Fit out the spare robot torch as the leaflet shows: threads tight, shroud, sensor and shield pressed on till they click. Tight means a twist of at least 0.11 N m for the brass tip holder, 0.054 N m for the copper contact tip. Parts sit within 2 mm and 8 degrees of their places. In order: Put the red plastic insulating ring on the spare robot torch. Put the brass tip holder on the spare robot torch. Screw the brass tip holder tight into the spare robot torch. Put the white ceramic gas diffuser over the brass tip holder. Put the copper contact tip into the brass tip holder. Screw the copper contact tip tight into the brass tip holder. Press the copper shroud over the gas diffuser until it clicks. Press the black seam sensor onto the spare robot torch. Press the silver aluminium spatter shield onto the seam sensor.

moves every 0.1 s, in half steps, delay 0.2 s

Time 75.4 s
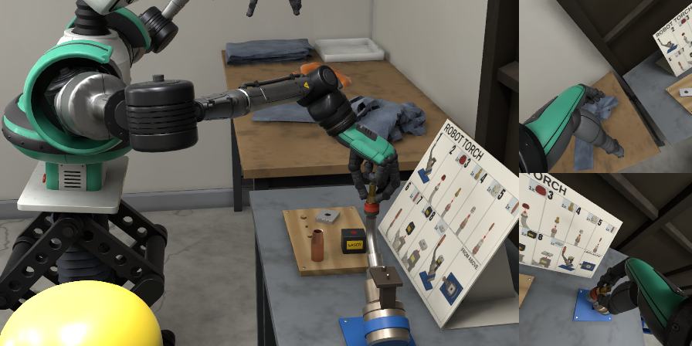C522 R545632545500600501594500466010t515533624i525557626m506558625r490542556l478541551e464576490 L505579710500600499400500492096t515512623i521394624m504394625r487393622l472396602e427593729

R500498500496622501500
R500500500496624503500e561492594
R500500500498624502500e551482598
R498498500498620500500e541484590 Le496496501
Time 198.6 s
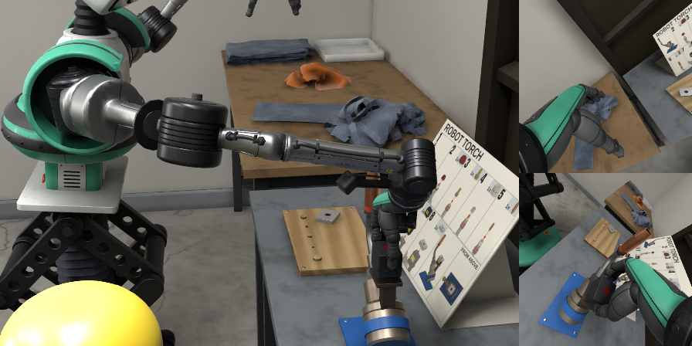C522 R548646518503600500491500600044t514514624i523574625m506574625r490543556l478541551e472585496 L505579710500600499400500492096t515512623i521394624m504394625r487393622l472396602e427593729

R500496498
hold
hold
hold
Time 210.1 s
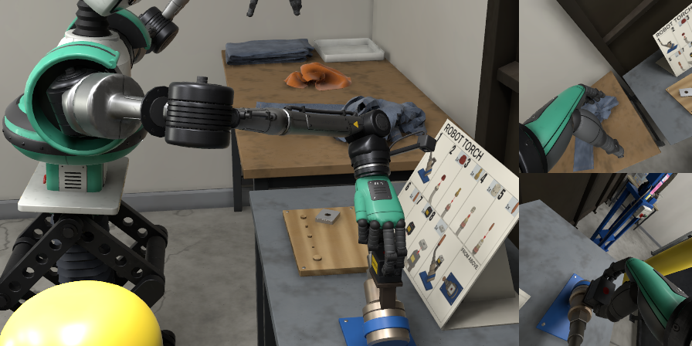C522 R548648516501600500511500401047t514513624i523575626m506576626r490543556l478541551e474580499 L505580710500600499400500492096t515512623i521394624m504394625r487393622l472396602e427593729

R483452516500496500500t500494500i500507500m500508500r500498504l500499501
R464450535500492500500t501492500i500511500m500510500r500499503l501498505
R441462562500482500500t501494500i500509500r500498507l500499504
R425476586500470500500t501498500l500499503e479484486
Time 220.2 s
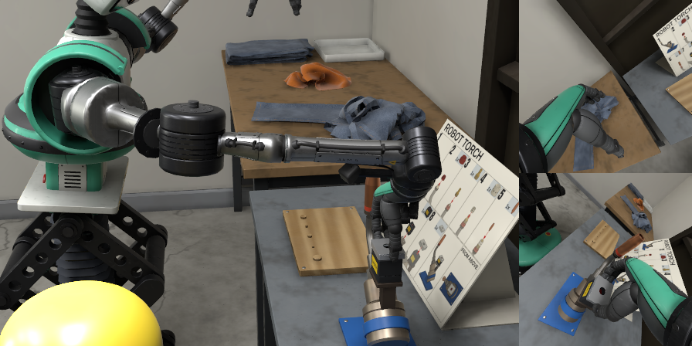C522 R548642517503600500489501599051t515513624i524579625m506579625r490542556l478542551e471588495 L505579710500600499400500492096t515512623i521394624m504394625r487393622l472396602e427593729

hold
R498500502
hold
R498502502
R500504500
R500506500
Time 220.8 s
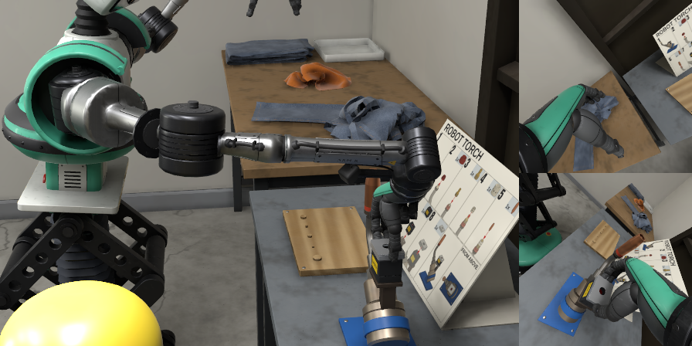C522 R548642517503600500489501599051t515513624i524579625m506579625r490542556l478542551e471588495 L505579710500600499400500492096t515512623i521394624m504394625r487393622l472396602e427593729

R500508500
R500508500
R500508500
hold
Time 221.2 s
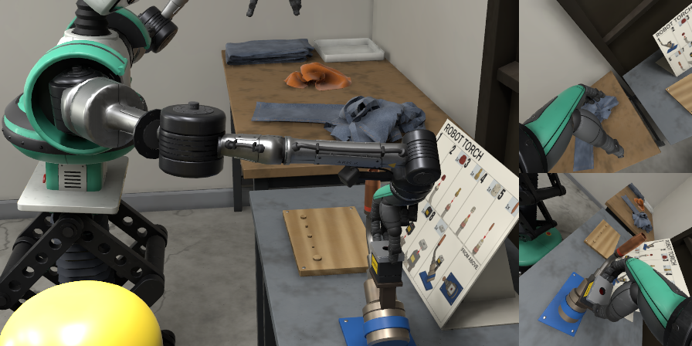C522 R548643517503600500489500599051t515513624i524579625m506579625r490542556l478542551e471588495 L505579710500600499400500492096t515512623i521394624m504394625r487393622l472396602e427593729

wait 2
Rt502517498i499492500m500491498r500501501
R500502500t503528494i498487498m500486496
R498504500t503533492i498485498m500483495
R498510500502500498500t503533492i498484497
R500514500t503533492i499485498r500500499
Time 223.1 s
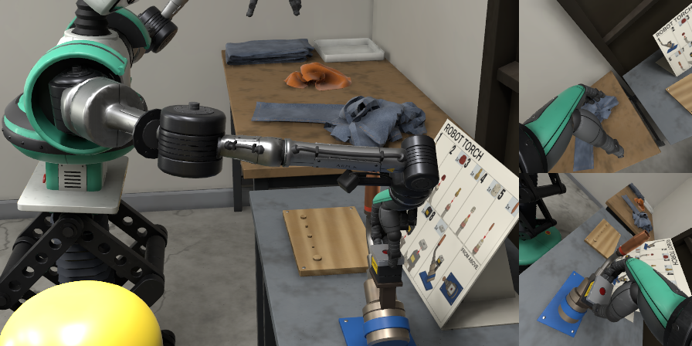C522 R548645517504600500489500599049t516513624i523578625m507577624r490543556l478542551e471588495 L505579710500600499400500492096t515512623i521394624m504394625r487393622l472396602e427593729

hold
R500496500
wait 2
R500496500500498500500t501517498i499492499m500492499
R500496500500494500500t499500500i499500500m500499500
R498496500500494500500t500499500i500501500m500501500
R498494500500494500500t500499500i500501500m500501500
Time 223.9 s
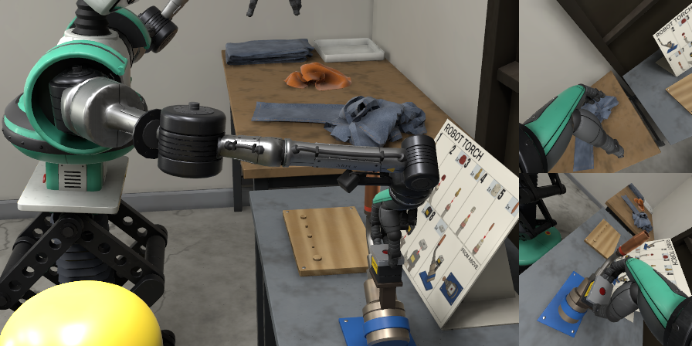C522 R548645517504600500489500599049t516513624i524578625m506577625r490543556l478542551e471588495 L505579710500600499400500492096t515512623i521394624m504394625r487393622l472396602e427593729

R500484500t500499500i501502500m500502500
R500470500t500498500i500503500m500503500
R498452498t499493500i500508500m500508500r500499502l500498502
R495436497t499489500i500512500m500513500r500498506l500499502
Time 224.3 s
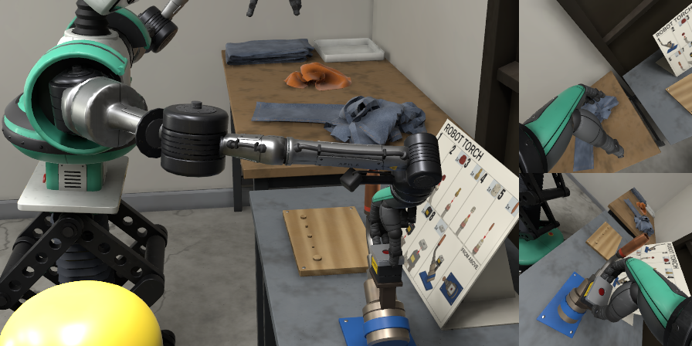C522 R548644517504600501485500599054t516511624i523580626m506579625r490543556l478542551e472588496 L505579710500600499400500492096t515512623i521394624m504394625r487393622l472396602e427593729

R486420492t499490500i500511500m500512500l501498505
R475414488r500499503l500500504e478468482
R459426479t500498500r500500502l500499502e464474470
R448442473r500500502l500500502e454482464
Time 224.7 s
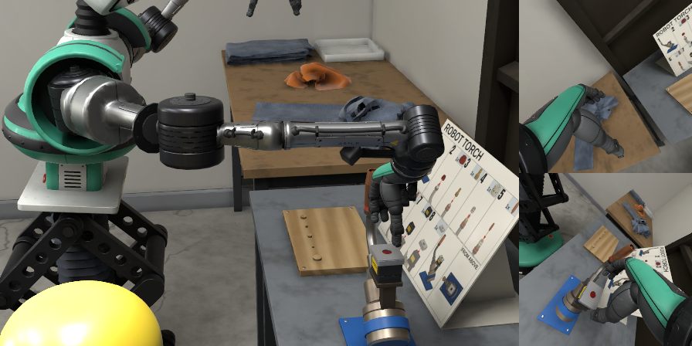C522 R547631517504600501484500599076t515501625i524592626m506592625r490541561l478540554e471584495 L505580710500600499400500492096t515512623i521394624m504394625r487393622l472396602e427593729

R445462470
R450474473r500500502
R459486479r500500502l500500502
R469490486
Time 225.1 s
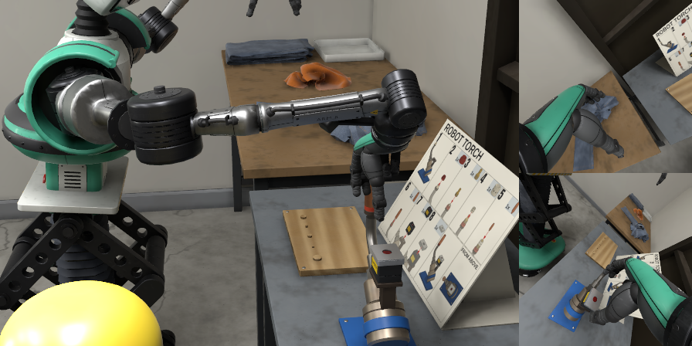C522 R538619512504600501485500599080t515499625i523594626m506594625r490541563l478540557e462580488 L505579710500600499400500492096t515512623i521394624m504394625r487393622l472396602e427593729

R484494491
Rr500500501l501499501
R500500500
hold
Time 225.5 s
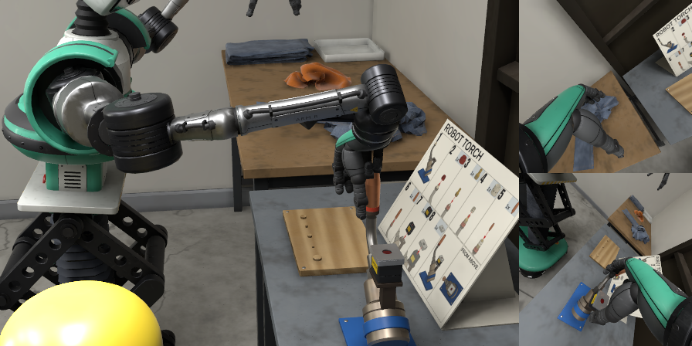C522 R531617508504600501485500599080t515499625i523594626m506594625r490541565l478540559e456581484 L505579710500600499400500492096t515512623i521394624m504394625r487393622l472396602e427593729

hold
hold
hold
hold
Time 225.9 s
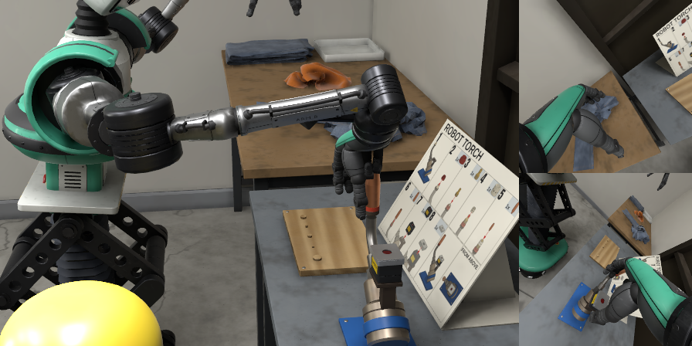C522 R531617508504600501484500599080t515499625i523594626m506594625r490540566l479539560e456581484 L505579710500600499400500492096t515512623i521394624m504394625r487393622l472396602e427593729

hold
hold
hold
hold
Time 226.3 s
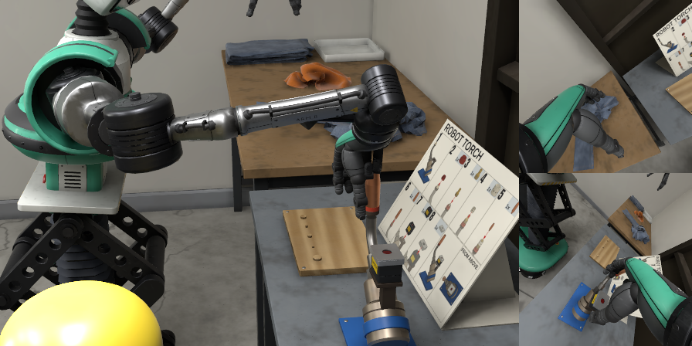C522 R531617508504600501484500599080t515499625i523594626m506594625r490540566l479539560e456581484 L505579710500600499400500492096t515512623i521394624m504394625r487393622l472396602e427593729

hold
hold
hold
hold
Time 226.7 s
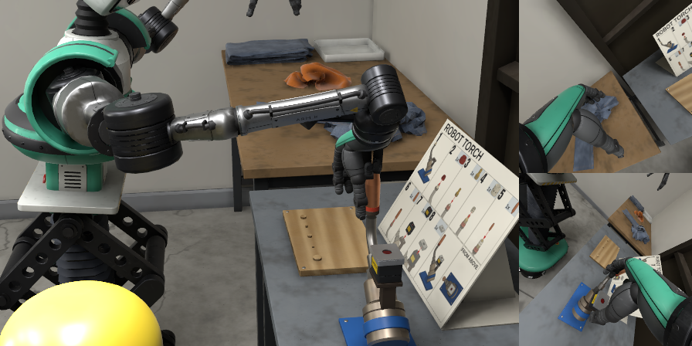C522 R531617508504600501484500599080t515499625i523594626m506594625r490540566l479539560e456581484 L505579710500600499400500492096t515512623i521394624m504394625r487393622l472396602e427593729

done
